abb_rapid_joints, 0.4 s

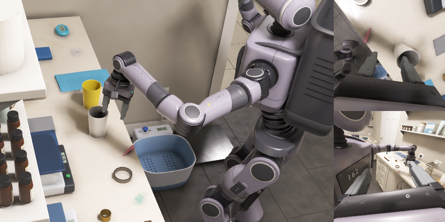R joints 50 33 -6 122 -53 76 -38, 303 -112 391, -19 98 -7, 92 21 33, 94. L joints 76 69 -62 88 -101 101 112, 461 471 137, 8 7 -99, 99 10 8, 58. Torso joints 375. Camera -231 1797 1374, 27 -73 -63, -89 -44 12
T_ROB_R: MoveAbsJ [49.7,33.3,-6.2,121.9,-53.3,75.6,-38.4], vmax, fine, tool0;
T_ROB_R: g_MoveTo 94.0;
T_ROB_L: MoveAbsJ [75.7,68.8,-61.9,88.2,-100.8,101.4,112.2], vmax, fine, tool0;
T_ROB_L: g_MoveTo 58.4;
Set_torso [375.4];

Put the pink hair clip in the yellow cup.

T_ROB_L: MoveAbsJ [74.6,70.7,-66.3,105.2,-113.1,106.6,119.3], vmax, fine, tool0;
